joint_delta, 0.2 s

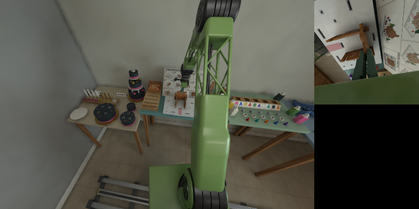R joints 8 40 108 0 32 -85, 812 -108 979, 0 0 -100, 97 -22 0, 5. Torso joints 710. Base. Camera 21 189 1632, 70 -5 -71, -7 -100 0

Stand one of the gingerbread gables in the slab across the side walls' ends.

R500505502500494500495
